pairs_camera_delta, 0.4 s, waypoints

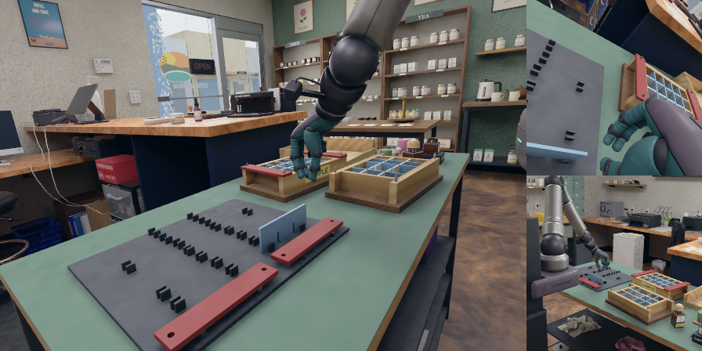R 94 -5 610, 8 96 26, -47 -20 86, 13, tips 15 33 124, 23 61 125, 7 61 125, -10 40 66, -22 39 59. Base. Camera 291, -8 -96 -26

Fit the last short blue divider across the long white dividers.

position x=-50 y=+28 z=-39 rotation rx=-1.9 ry=-17.1 rz=-4.9 thumb thumb_x=+0 thumb_y=+0 thumb_z=+0 index index_x=+0 index_y=+0 index_z=+0 middle middle_x=+0 middle_y=-1 middle_z=+0 ring ring_x=+0 ring_y=+0 ring_z=+0 little little_x=+0 little_y=+0 little_z=+0 | base forward=+0 left=+0 turn_left=+0.0
